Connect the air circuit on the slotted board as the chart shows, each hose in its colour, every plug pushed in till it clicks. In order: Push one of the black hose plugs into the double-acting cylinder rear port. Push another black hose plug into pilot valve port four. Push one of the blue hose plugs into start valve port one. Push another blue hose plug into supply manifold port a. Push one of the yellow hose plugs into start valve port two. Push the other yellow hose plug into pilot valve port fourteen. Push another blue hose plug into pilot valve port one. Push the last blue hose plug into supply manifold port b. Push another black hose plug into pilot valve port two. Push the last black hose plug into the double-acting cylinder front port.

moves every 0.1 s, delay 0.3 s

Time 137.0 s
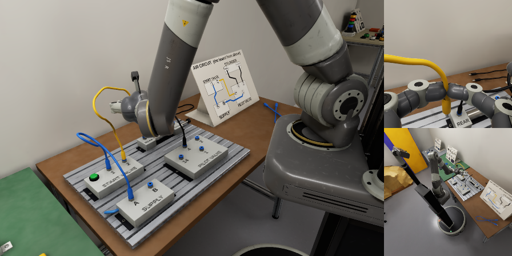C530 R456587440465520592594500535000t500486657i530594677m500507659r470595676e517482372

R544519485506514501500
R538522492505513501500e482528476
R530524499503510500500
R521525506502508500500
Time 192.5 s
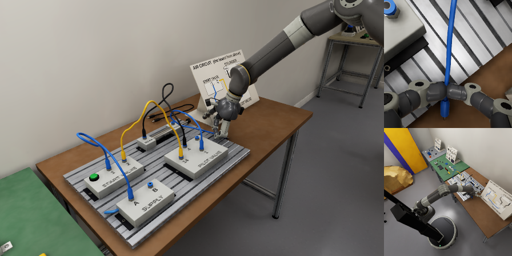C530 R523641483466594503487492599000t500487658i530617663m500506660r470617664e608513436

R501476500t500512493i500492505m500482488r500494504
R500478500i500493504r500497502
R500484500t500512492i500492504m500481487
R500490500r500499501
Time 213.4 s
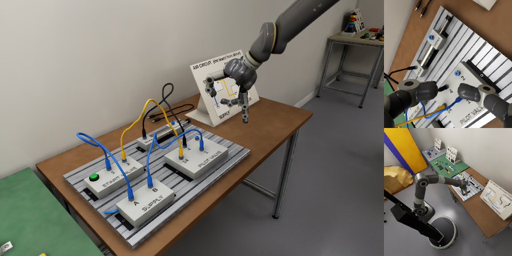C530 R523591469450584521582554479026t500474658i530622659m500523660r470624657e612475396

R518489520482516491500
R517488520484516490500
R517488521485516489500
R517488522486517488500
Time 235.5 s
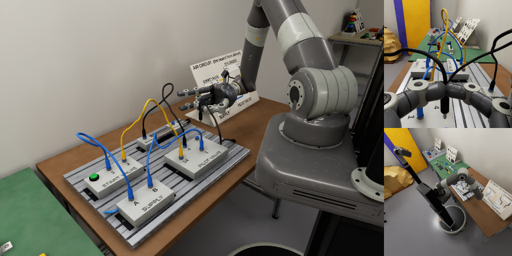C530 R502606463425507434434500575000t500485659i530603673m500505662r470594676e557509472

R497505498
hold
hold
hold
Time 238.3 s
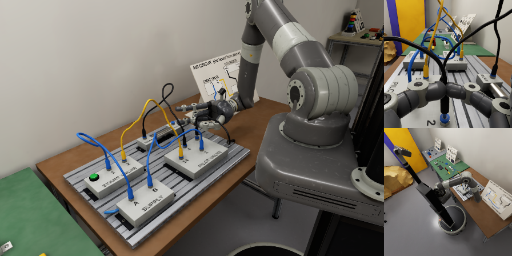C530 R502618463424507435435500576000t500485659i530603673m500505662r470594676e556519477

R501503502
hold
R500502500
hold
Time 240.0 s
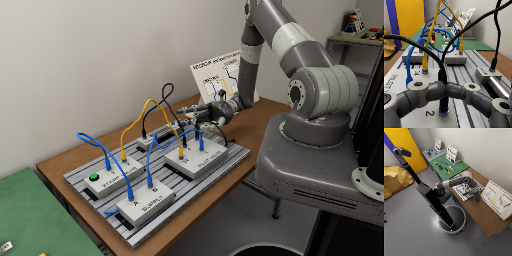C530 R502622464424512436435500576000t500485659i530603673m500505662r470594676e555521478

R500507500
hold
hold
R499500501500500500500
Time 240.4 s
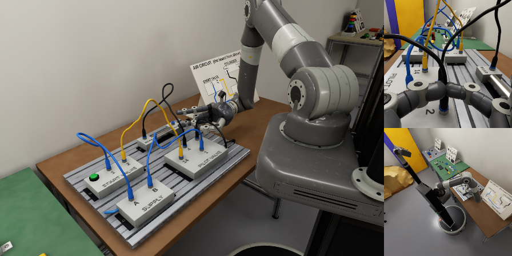C530 R502622464424511436436500576000t500485659i530603673m500505662r470594676e555521478

hold
hold
R500503500
hold
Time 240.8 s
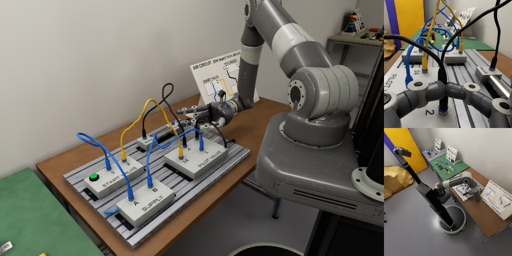C530 R502622464424511436436500576000t500485659i530603673m500505662r470594676e555520478

R499500500
hold
hold
hold
R500500500
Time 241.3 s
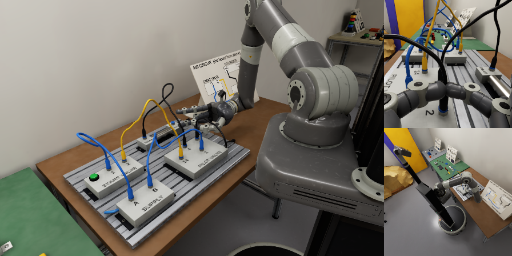C530 R502621464424511436436500576000t500485659i530603673m500505662r470594676e555520478

hold
hold
hold
Ri500503498
R500504500t500513491i500508495m500481485r500505498
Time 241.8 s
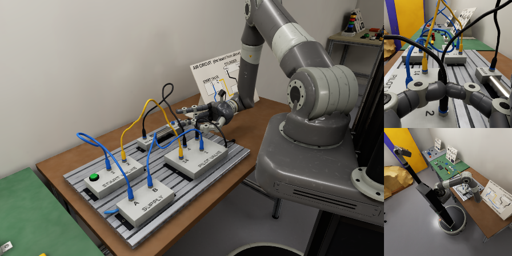C530 R502621464424511436436500576000t500485659i530603673m500505662r470594676e555520477

R500509499t500502495i500509494m500497493r500516492
R501509499t500492498i500516488m500514497r500526484
Rt500489499i500511492m500518498
Rt500488501i500510492m500519501r500514489
R502506500t500489502m500510502r500508493
Rt500490503i500505496m500503501
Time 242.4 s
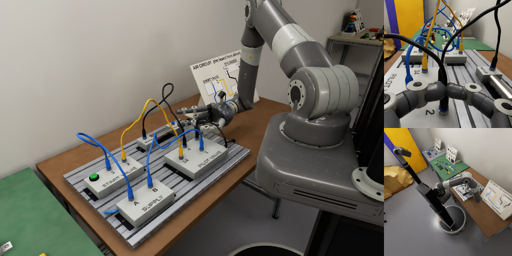C530 R502623464424511436436500577003t500483657i530610669m500510658r470613667e555521478

Rt500490503i500506495
Rt500498501i500506495r500502499
R500498500t500502500i500505496
R501496501t500504499i500505496
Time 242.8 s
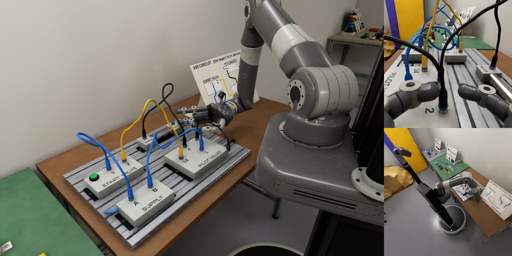C530 R502624464424511436436500576028t500472658i530616664m500524660r470624657e555522478

R502495502i500505496
R505495504t500502500i500505495
R508494506
R513493511502500499500i500504497
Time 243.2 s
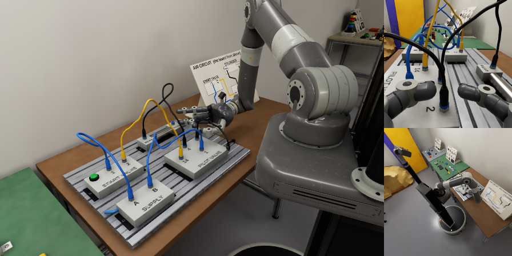C530 R503623465424511436436500576027t500473658i530620661m500523660r470625657e556521478

R518492515503499498500
R522492517505498496500
R526494518508497494500i500502498
R528494518511495492500
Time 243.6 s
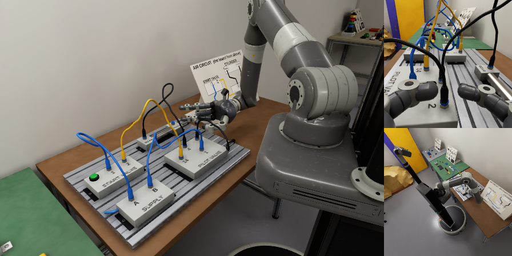C530 R507620468424514436435499576025t500474658i530622660m500523660r470625657e559518477

R529495515514494490500e495475486
R529497511517493488500e489470481
R529498508519493487500e488467476
R529501506520492486500
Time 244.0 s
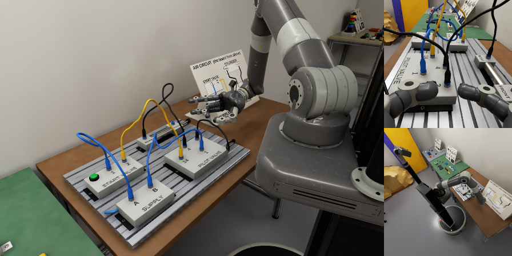C530 R521618477431534435430495571025t500474658i530625657m500523660r470625657e561509473

R528505506520492485500
R526510506520492485500
R525515505520492486500
R522517504518493488500
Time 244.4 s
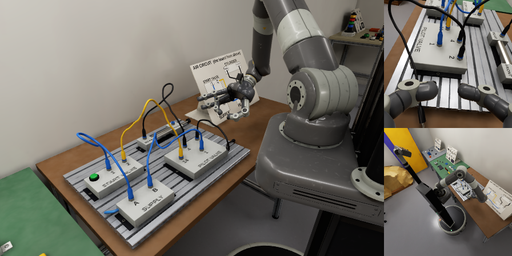C530 R533618480446561442423491563025t500474658i530625657m500523660r470625657e555495462

R517518504514494490500
R512515503510496492500
R507509501507498494500
R503504500504499497500
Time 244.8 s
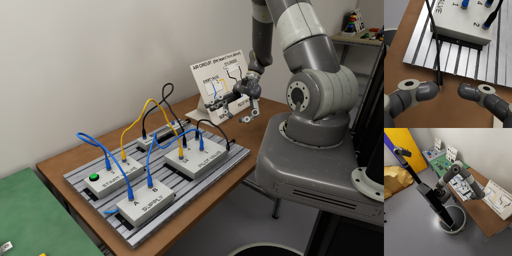C530 R544625483465583457415490552025t500474658i530625657m500523660r470625657e551489455

hold
hold
hold
R497502495502499499500
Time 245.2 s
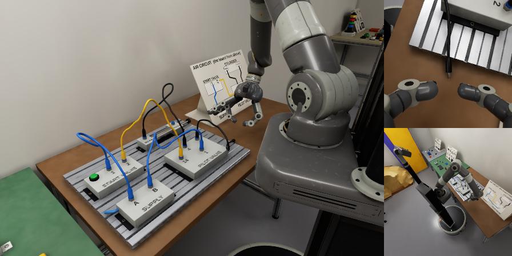C530 R547629483471589463413492548025t500474658i530625657m500523660r470625657e549488453

R493504489503498498500
R487507481505496496500
R483511475507495495500
R484515476507496496500
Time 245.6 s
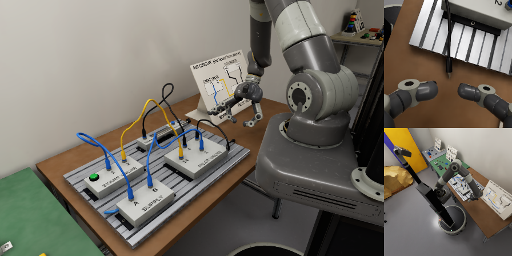C530 R545630481473590465412492547025t500474658i530625657m500523660r470625657e548487452

R487517481505497497500e486500493
R492517488e489505501
R495515493e494507506
R498511497e498506506
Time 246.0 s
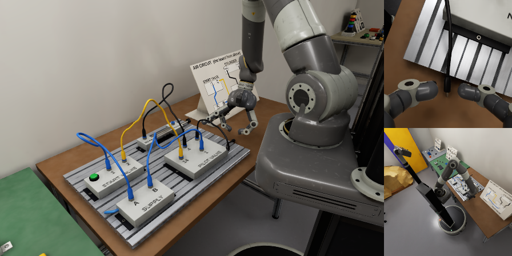C530 R539637472481594472409494541025t500474658i530625657m500523660r470625657e542484446

R500506498e499503503
R499502499
hold
hold
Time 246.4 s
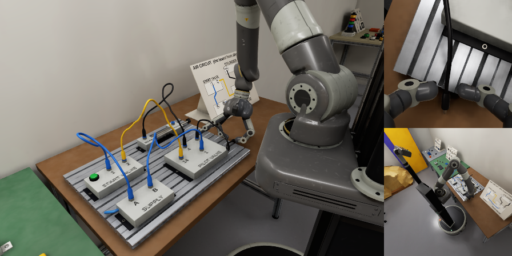C530 R538642470481594472409494541025t500474658i530625657m500523660r470625657e540487448

hold
Rt500505500m500495500
hold
R500500499m500495500
Rt500504500m500495500
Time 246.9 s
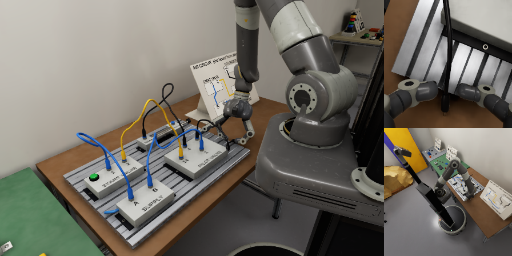C530 R537642470481594472409494541025t500474658i530625657m500523660r470625657e540487448

R500500500m500495500
Rt500503500m500495500
Rt500504499m500495500
Rt500504499m500495500
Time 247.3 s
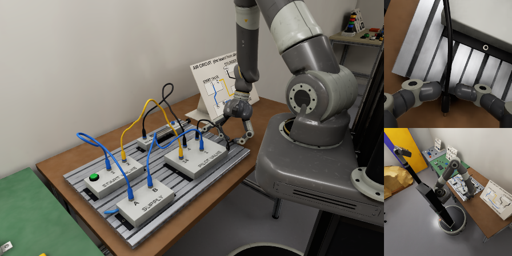C530 R537642469481594472409494541014t500480658i530625657m500517660r470625657e540487448

Rt500504500m500495500
Rt500504500m500495500
Rt500504500m500496500
Rt500504500m500496500
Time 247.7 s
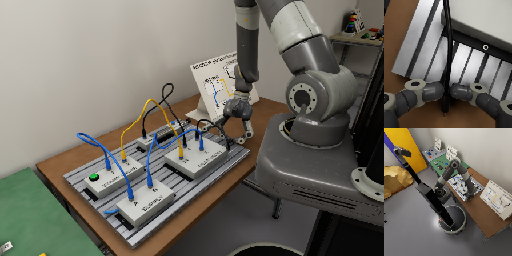C530 R537642470481594472409494541005t500483658i530625657m500511660r470625657e540487448

Rt500505500m500494500
Rt500505499
Rt500504497i500499501m500494496
Rt500510493i500494505m500485490r500496503
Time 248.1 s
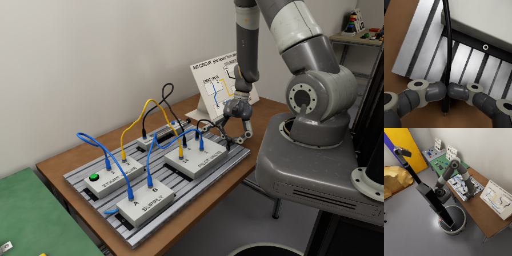C530 R537642470481594472409494541000t500486659i530625657m500509661r470625657e540487448

Rt500511493i500493506m500483489r500493506
R500499500i500493506m500484490r500493506
R500495501t500511493i500492506m500483489r500492506
R501491502i500492506r500492506
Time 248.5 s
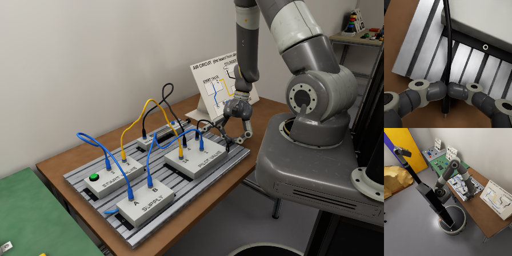C530 R537642470481594472409494541000t500487659i530621660m500508662r470621660e540487448

R500484503t500512493i500492506r500492506
R498477504i500492505m500482488r500492505
R497473504t500512492i500492505r500492505
R496473503t500513492i500492505m500480487r500492505
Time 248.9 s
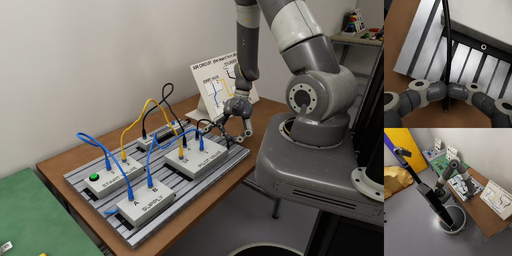C530 R537639470481594472409494541000t500487659i530613666m500508661r470614666e541484445

R497478503500500500500t500514490i500492505m500478485r500492505
R497485502t500515489m500476483r500493504
R499492502t500516489i500497502m500475482r500496502
R500497501i500499500
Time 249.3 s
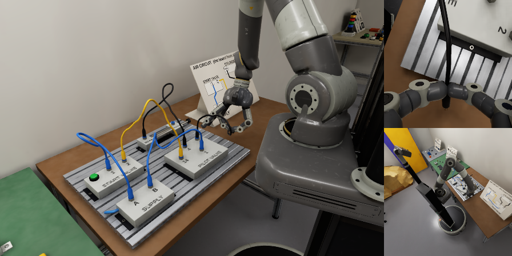C530 R536626472481594473409493541000t500487659i530603673m500508661r470603673e543478437

Rr500498500
Rr500498501
Ri500498501r500497501
Ri500497501r500497501
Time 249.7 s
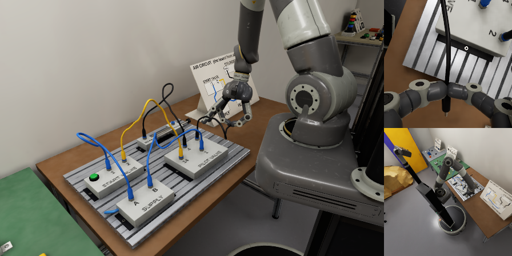C530 R536624472481594473409493541000t500487659i530599675m500507661r470599675e543477436

hold
Ri500498501
R499499500i500498501
R498497501499501501500
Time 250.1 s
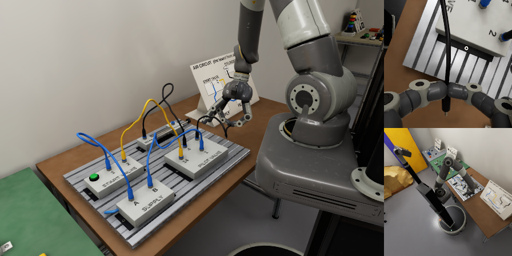C530 R536624472481594473409494541000t500487659i530597675m500507661r470595676e543477436

R496495502497502502500
R494490503494504503500
R491486504491507504500
R487481505488509505500
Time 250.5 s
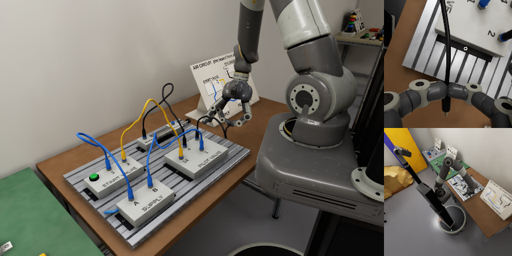C530 R535623473480594472409493542000t500487659i530595676m500507661r470594676e544477436

R484477506485510507500
R481475507483512509500
R478475508482514511500
R475478508483514512500
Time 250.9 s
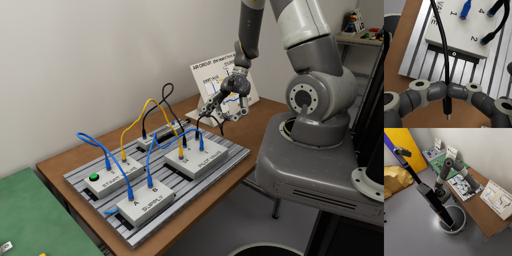C530 R530616474470587461415494552000t500487659i530595676m500507661r470594676e546479440

R472481509484515514500
R470485509485516515500
R469488509487516516500e504514519
R468491509488516516500
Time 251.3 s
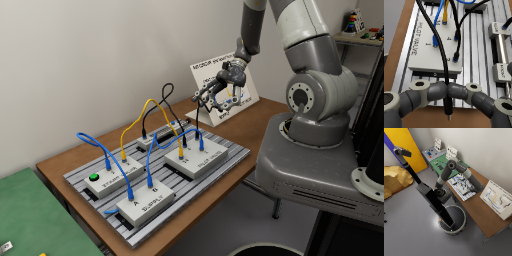C530 R519605478448569450428497569000t500487659i530595677m500507661r470595676e549484448

R467494509490517516500
R468496510491519516500
R470497510492520515500
R470500511495521514500
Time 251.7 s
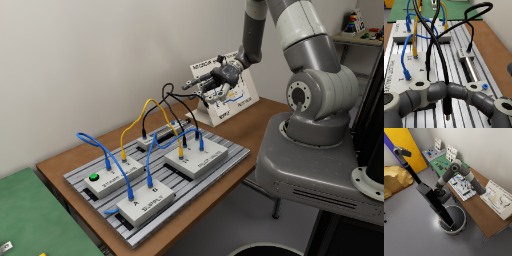C530 R503599483421542456450498587000t500487659i530595677m500507661r470595676e550490456

R471503512496522513500
R473505512497521511500
R475509511498519509500t500516489
R477512509499517507500
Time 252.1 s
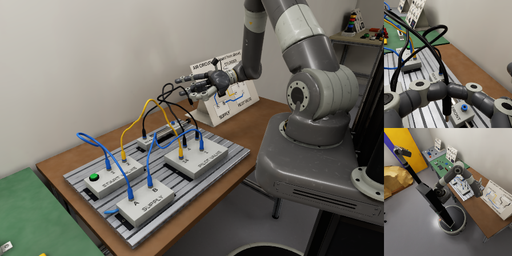C530 R489598489404520480479498598000t500487659i530595677m500507662r470595676e550495461

R478515508499514505500e484516507
R481516505499509503500
R484516503500506502500
R488513502
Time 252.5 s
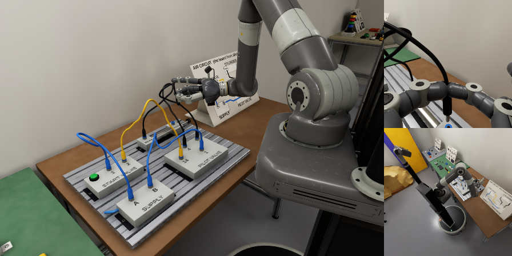C530 R480602493400509501501500600000t500487659i530595677m500508662r470595676e545502464

R491511500
R494508499
R497505500
R499502500
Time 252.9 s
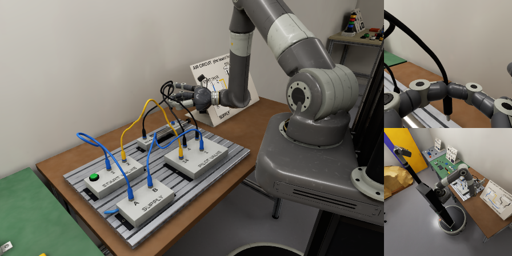C530 R473608495401506508508500600000t500487659i530595677m500508662r470595676e541508467

hold
hold
hold
hold
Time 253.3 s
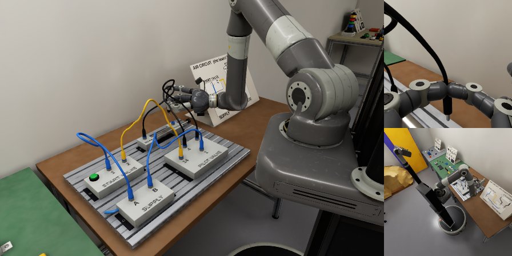C530 R472610495401507508508500600000t500487659i530595677m500508662r470595676e540509468

R503503499
R506506498
R509510497
R510512496
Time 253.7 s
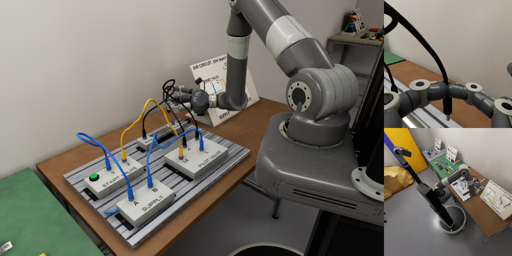C530 R473610495401507508508500600000t500487659i530595677m500508662r470595676e541509468

R507512497
R502510499
R498508500
R496506500
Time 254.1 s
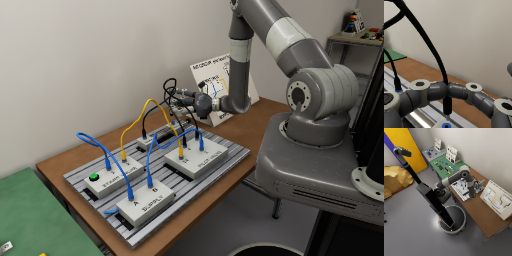C530 R476615493401507508508500600000t500487659i530595677m500508662r470595676e543513471

R496505500
R497503500
R500501500
R503501501
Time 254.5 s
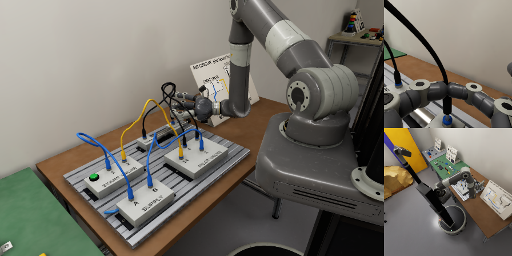C530 R475618494401507508508500600000t500487659i530595677m500508662r470595676e542516472

R505501502
R506501502
R505502502
R503502502
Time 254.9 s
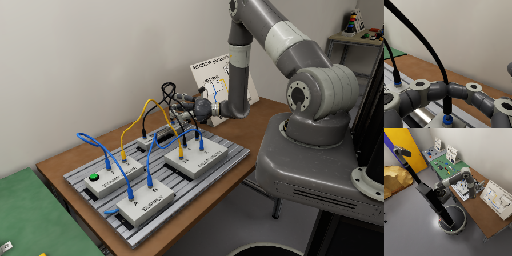C530 R476619494401507508508500600000t500487659i530595677m500507662r470595676e542516473

R501502501
hold
hold
R500502500
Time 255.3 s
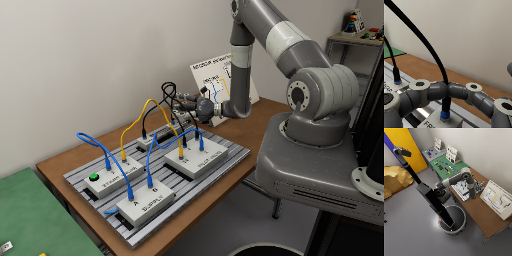C530 R477619495401507508508500600000t500487659i530595677m500508662r470595676e543517473

R500504500
R500507500
R500509499499500499500
R500509499
R501510499
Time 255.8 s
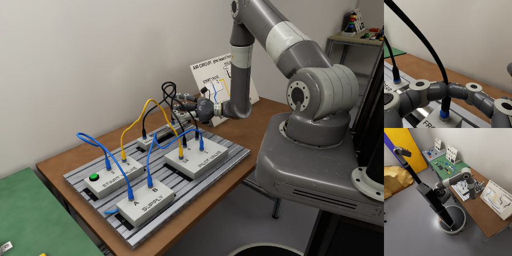C530 R477620495401507508508500600000t500487659i530595677m500507662r470595676e543518474

R501510500
R500508501
R501507500
hold
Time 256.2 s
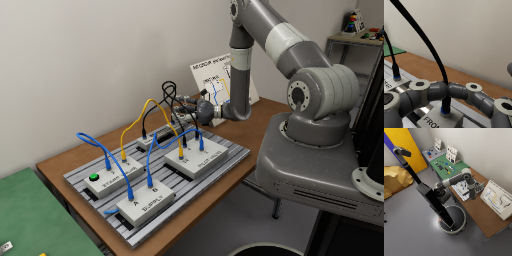C530 R477622495401507508508501600000t500487659i530595677m500507662r470595676e543520474

hold
R499501501500500500500
hold
hold
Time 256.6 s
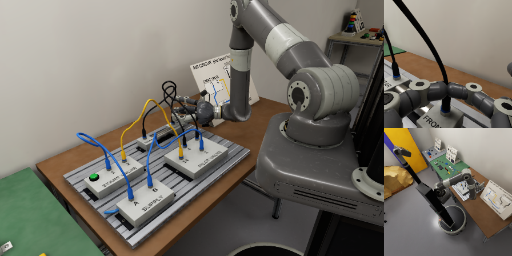C530 R477622495401507508508501600000t500487659i530595677m500507662r470595676e543520475

hold
hold
R500500500
hold
hold
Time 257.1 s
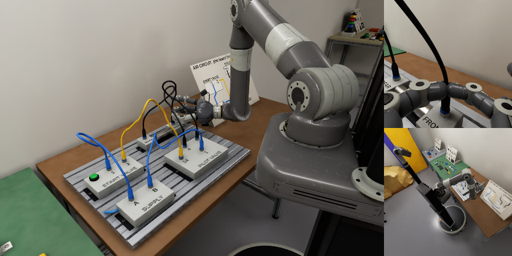C530 R477622495401506508508501600000t500487659i530595677m500507661r470595676e543520474

hold
hold
R500500500
hold
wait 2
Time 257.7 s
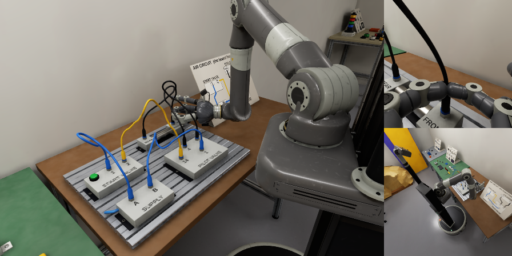C530 R477621495401507508508501600000t500487659i530595677m500507662r470595676e543519474

R500502500i500501499m500476482r500501500
R500506500t500506493i500509495m500488489r500509496
R501508500500500499500t500491497i500522487m500509496r500520489
R501507500t500481500i500522486m500522498
R501506500t500481500i500516489m500525500r500516489
Rt500479501i500512491m500518502r500514489
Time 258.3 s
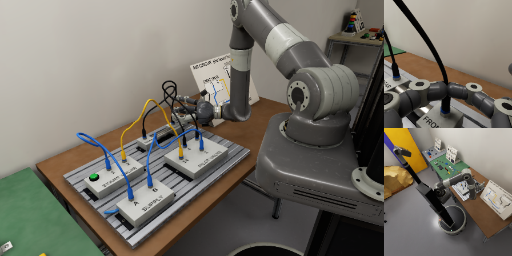C530 R477622495401507508508501600000t500486658i530603672m500508660r470603673e543520475

Rt500489501i500509493
Rt500497500i500506496
hold
Ri500501499
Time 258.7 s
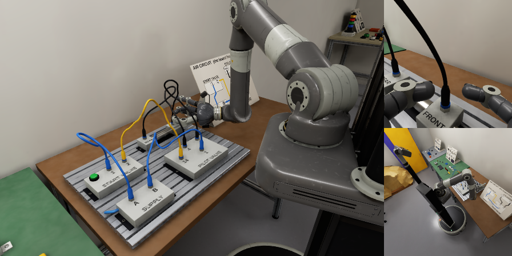C530 R478624495401507508508501600041t500466657i530622659m500531660r470622659e543521475

hold
hold
hold
R500499500
R500498500
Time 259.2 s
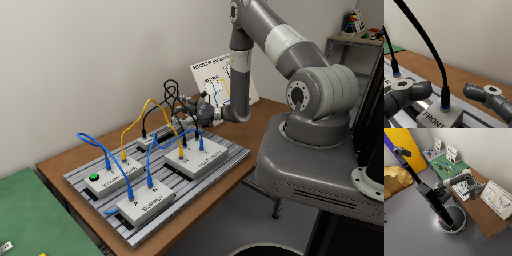C530 R478624495401507508508501600041t500467658i530625657m500531660r470624657e543521475

R502497499
R505496499
R508494499500499500500
R510492499500497500500
R511489499500493500500
